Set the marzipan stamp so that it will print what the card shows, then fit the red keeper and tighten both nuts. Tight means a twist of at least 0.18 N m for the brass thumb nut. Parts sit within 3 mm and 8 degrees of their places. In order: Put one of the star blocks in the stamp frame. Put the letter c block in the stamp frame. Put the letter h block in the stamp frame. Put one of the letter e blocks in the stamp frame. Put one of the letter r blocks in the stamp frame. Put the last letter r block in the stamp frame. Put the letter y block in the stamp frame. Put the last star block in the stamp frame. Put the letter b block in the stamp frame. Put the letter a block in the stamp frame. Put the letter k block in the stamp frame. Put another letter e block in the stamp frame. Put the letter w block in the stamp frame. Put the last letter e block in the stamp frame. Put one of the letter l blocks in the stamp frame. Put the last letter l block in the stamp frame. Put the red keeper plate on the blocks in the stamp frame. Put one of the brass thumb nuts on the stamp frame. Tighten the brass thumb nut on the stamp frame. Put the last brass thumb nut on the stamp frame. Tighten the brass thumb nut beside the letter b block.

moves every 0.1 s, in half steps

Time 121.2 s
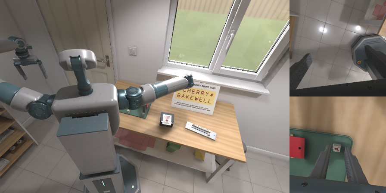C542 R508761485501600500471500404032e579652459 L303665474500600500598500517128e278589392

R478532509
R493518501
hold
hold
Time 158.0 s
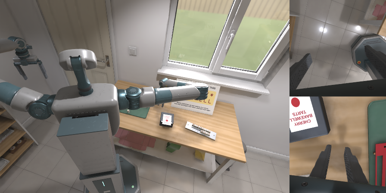C542 R544748491500600499414500550032e592647429 L303665474500600500598500518128e278589392

R404506556500452500500
R402506556500452500500
R402508556502452501500e453504611
R403508554502452501500e447504608
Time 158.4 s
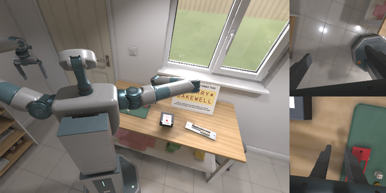C542 R528749501500600499403500524032e585650448 L303665474500600500598500518128e278589392

R403508554502452501500
R399508552502452501500
R400512550500452500500
R399512549500452500500
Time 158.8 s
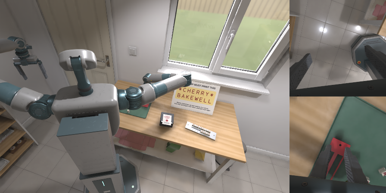C542 R511751511500600499400500495032e575651466 L303665474500600500598500518128e278589392

R399512549500452500500
R398512547502452501500e420508587
R399514545502452501500
R400514546502452501500
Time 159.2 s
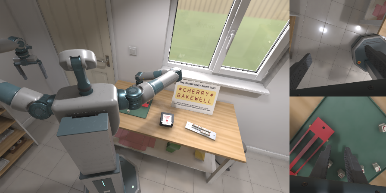C542 R493754519501600499406500467032e561653481 L303665474500600500598500517128e278589392

R397514548502452501500
R394518549502454501500
R394526549500462500500
R401536544500474500500e398526558
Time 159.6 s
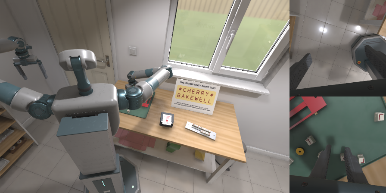C542 R475757528501600499418500442032e545656494 L303665474500600500598500518128e278589392

R427540533e421526541
R457540518502494501500e451524522
R483528507
hold
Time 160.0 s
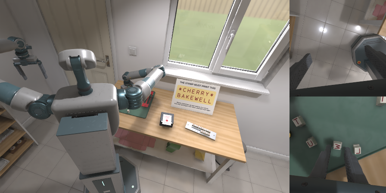C542 R465764532501600499422500437032e534660499 L303665474500600500598500517128e278589392

R503502499
hold
hold
hold
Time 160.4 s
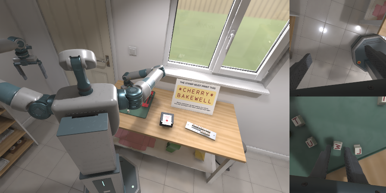C542 R465765533501600500422500437032e534660499 L303665474500600500598500518128e278589392

hold
hold
R504498497
hold
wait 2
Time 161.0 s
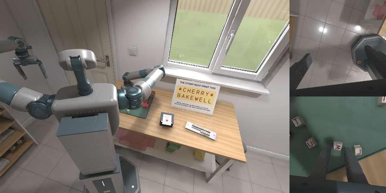C542 R466765532501600500422500437032e534660499 L303665474500600500598500518128e278589392

R503516499499504502500
R502530501501506503500
R503540499
R500534500
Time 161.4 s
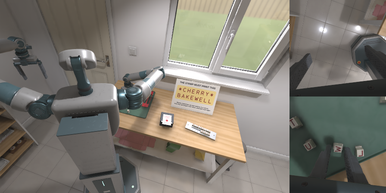C542 R466769533500600500420500439032e534663498 L303665474500600500598500518128e278589392

R503524499500502500500
R501514498
hold
R501500498
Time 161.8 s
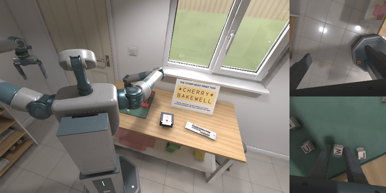C542 R466772533500600499420500440032e533665498 L303665474500600500598500518128e278589392

hold
R503498499500500500468
hold
hold
R501498498
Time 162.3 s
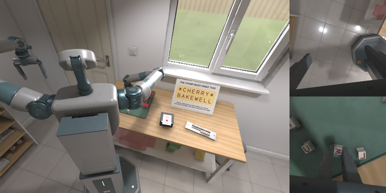C542 R466772533500600499420500440018e533665498 L303665474500600500598500518128e278589392

R501486498
R501464498
R515438492
R542422479
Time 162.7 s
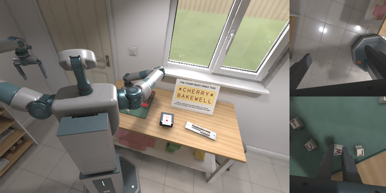C542 R467766532500600500420500440018e535662498 L303665474500600500598500518128e278589392

R574428461500498500500e576452465
R600444450e593458449
R615464442500494500500e600466436
R621476438498492499500
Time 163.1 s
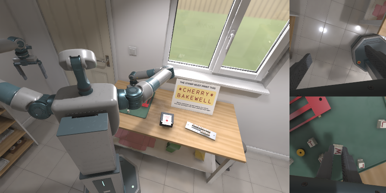C542 R483757524500600501421500438018e550654490 L303665473500600500598500517128e278589392

R621480438498490499500
R620480436498490499500
R620480436498490499500
R620480436500490500500
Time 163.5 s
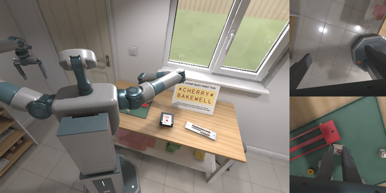C542 R504753514500600500425500434018e568651474 L303665474500600500598500518128e278589392

R620482436500488500500
R621482434500488500500
R619482433498488499500
R619482435498490499500
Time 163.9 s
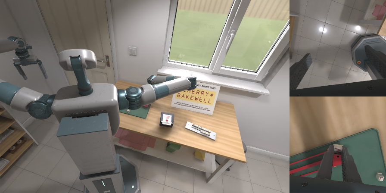C542 R522751504499600500429500429018e582649454 L303665474500600500598500518128e278589392

R617482434498490499500
R618482432498490499500
R618482432501490498500
R618484432501490498500
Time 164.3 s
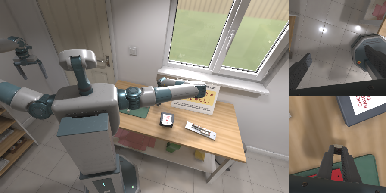C542 R545748492500600500434500424018e591648431 L303665474500600500598500518128e278589392

R618484432501490498500e523498370
R618484432498488499500e516504376
R618486432498488499500
R618490432500490500500
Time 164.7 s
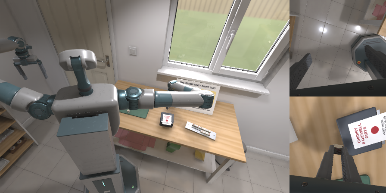C542 R563745482500600500439500421018e595648409 L303665474500600500598500518128e278589392

R618496428500490500500
R618498428501490498500e494500405
R616502427499488497500e493498413
R613508428499490497500e491500426
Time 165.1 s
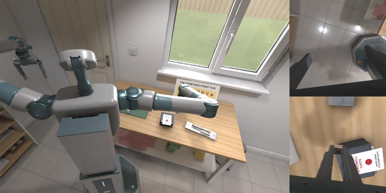C542 R583745470500600500444500417018e594647391 L303665474500600500598500518128e278589393

R612514425500490500500e489498429
R612518425500490500500e489498438
R612522425501490498500e490500450
R611524424499490497500e490500457
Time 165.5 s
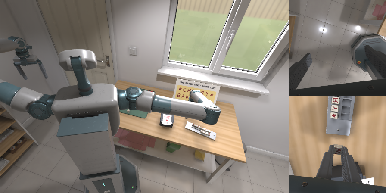C542 R605749456499600500450500413018e593647380 L303665474500600500598500518128e278589393

R611528424499492497500e490506466 Le500504500
R609530423e494510477
R604534427e494514481
R594544434e496520491
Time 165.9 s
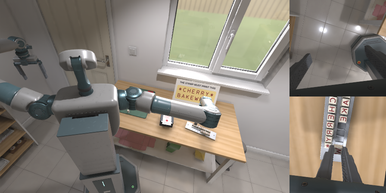C542 R623755443499600499453499412018e591648375 L303665474500600500598500517128e278589393

R574550448501500498500
R547548465
R523534482
R506518492
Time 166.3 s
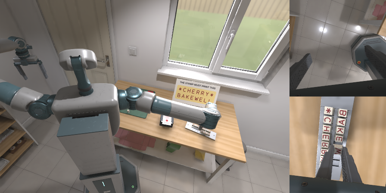C542 R631763437500600500453500412018e591652376 L303665474500600500598500518128e278589393

R501504498
hold
hold
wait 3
R496498498
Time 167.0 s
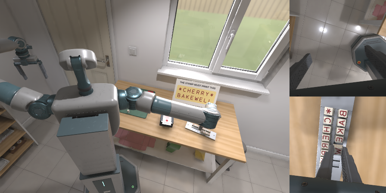C542 R631763438500600500453500412018e591652376 L303665474500600500598500518128e278589393

hold
R496498498
hold
hold
R499510497
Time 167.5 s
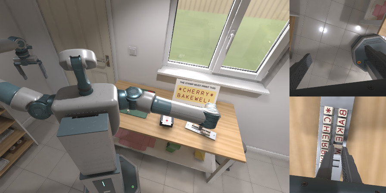C542 R631763438500600500453500412018e591652376 L303665474500600500598500518128e278589393

R499524497500498500500
R499530497
R499528497
R499520497
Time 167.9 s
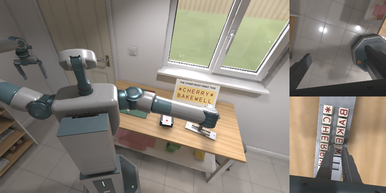C542 R631768437500600499453499412018e592654378 L303665474500600500598500518128e278589393

R498516499
R498512499
R498510499
hold
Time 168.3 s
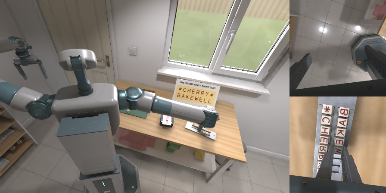C542 R631770438500600500453500412018e592655380 L303665474500600500598500518128e278589393

hold
hold
R498500499502500501510
R498500499502500501506
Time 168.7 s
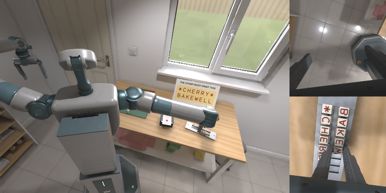C542 R631771437500600500453500412027e592655380 L303665474500600500598500518128e278589393

hold
R501498498
R500484500e499502493
R497462501e498488486
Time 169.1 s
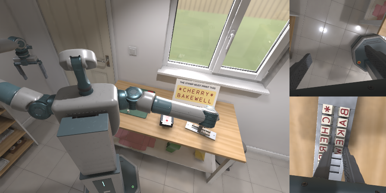C542 R631770438500600500453500412024e592655380 L303665474500600500598500518128e278589393

R483448520e499480488
R460444552e504478509
R439458584500498500500e511482539
R429474605500496500500e513488558
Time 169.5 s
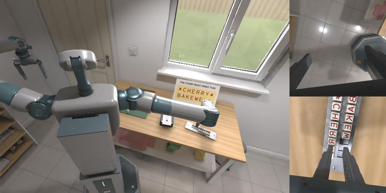C542 R626762445500600500453500412024e592652380 L303665473500600500598500518128e278589393

R421490610498492499508e513494572
R419496611500492500500
R416498608500492500500
R413496604502492501500
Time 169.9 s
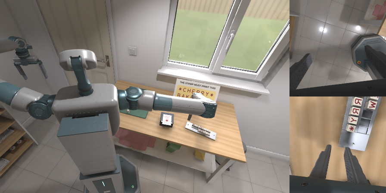C542 R611761466500600500458500409032e594651393 L303665474500600500598500517128e278589393

R410496602500492500500e504496589
R409496599500492500500
R405496598500492500500
R403498594502492501500
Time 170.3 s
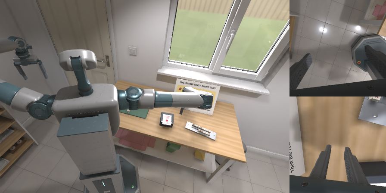C542 R595761484501600499462500407032e595650409 L303665474500600500598500518128e278589393

R399498592502492501500
R396498589502492501500
R395496588500492500500
R393496587500492500500
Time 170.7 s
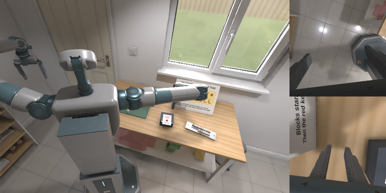C542 R578761500501600500467500406032e592649427 L303665474500600500598500518128e278589392

R393496587500492500500
R393496587502492501500
R394496585502492501500
R394496585501492503500
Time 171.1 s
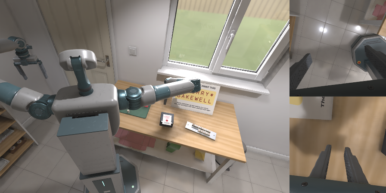C542 R559761515501600500471500404032e587649445 L303665474500600500598500518128e278589392

R394496585499492502500e443498612
R394496585500492500500e437496610
R395494588500492500500
R395494588502492501500
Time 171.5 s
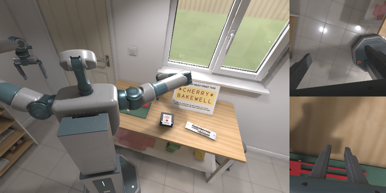C542 R541761530500600499476499403032e576648464 L303665474500600500598500518128e278589392

R395492588502492501500
R396494586502492501500
R396492586500492500500
R396492586502492501500
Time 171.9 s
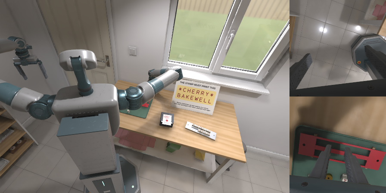C542 R526760543500600499480499402032e563650480 L303665474500600500598500518128e278589392

R393492587503492499500e398508585
R396492586
R399498583
R406510578
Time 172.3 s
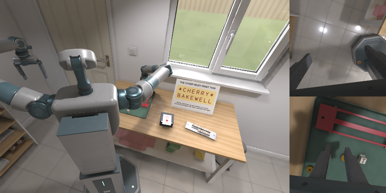C542 R506759560500600500483500401032e546652493 L303665474500600500598500518128e278589392

R426522561
R451530538
R479526519
hold
